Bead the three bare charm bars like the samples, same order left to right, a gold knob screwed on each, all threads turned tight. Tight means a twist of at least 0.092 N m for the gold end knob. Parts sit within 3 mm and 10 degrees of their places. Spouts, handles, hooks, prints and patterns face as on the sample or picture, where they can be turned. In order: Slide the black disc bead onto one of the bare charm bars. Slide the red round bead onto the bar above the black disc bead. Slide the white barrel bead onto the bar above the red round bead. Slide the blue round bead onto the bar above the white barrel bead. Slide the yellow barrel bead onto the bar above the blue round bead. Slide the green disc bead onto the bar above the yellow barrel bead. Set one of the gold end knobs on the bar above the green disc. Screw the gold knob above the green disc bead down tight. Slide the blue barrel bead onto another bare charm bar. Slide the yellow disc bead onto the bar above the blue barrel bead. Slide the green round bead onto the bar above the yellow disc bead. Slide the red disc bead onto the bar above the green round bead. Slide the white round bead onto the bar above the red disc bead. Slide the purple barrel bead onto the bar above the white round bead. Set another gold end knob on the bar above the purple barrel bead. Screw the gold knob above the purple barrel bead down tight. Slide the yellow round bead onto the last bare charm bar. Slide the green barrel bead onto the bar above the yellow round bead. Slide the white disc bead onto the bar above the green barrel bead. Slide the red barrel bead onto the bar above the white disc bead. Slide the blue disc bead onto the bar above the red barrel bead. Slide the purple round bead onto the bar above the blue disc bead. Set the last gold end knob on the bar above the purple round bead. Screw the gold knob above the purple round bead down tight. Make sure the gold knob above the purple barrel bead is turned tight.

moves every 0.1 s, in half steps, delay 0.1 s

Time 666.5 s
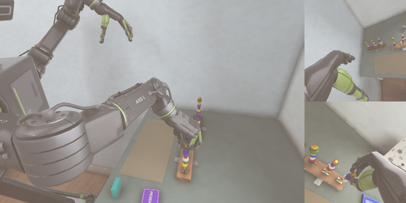C527 R526602364499600499599501489013t515533624i525562625m505560624r490543556l478542551e463545298 L464528442500600500403500477096t515512623i521394624m504394625r487393622l472396602e397507494

R496498500502436499500t500496500i499501500m502507501r500497504l501498506e481504462
R497498499500462500500m501502501r500499505
R499496498500488500500m500499500r500499505l500500503
R498498501r500500504l500500502
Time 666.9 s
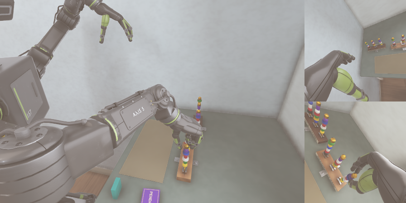C527 R525602364500600499597501525023t515528624i524565625m507567626r490540562l479540557e460545293 L464528441500600500403500477096t515512623i521394624m504394625r487393622l472396602e397507494

Rl500500502
hold
Rr500500501
R497498499t500505500i500496500m500495500l500499501
R499498496
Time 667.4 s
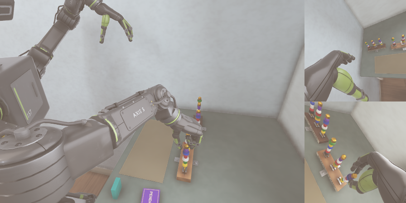C527 R525602364499600500597501525022t515528624i524565625m506565625r490540566l479540559e460546293 L464528442500600500403500477096t515512623i521394624m504394625r487393622l472396602e397507494

Rt500505500i500496500m500495500
Rt500505500i500496500m500495500
Rt500505500i500496500m500495500
Rt500503500i500495500m501500500
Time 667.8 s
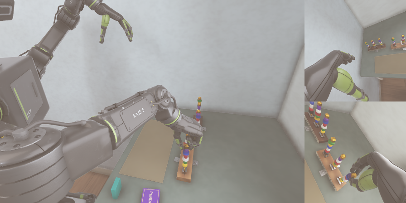C527 R526602363499600500597501525010t515534625i524560625m506559626r490540566l478539560e460546293 L464528441500600500403500477096t515512623i521394624m504394625r487393622l472396602e397507494

Rt501505498i499498499m500497498l501500499
Rt502515495i498495498m500493496r500500497l501501498
Rt502521492i498492497m499489495l501500497
Rt502516494i498493497m499491496r500500497l501500497
